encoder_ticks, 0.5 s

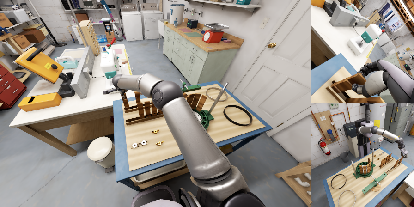R joints 113 -5 36 52 -64 -40 52, 675 39 1026, 0 0 -100, 100 1 0, 24, tips 13 21 104, 20 58 106, 5 57 106, -8 34 56. Torso joints 828. Base. Head -16 47. Camera 128 -22 1500, 65 -18 -73, -27 -96 0
3332,1989,2456,2641,1318,1590,2642,24,13,21,104,20,58,106,5,57,106,-8,34,56,828,0,0,2048,1868,2585

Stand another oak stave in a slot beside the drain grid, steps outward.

3333,1989,2456,2641,1318,1589,2642,0,14,32,105,17,45,102,3,49,106,-8,35,55,828,0,0,2048,1868,2585
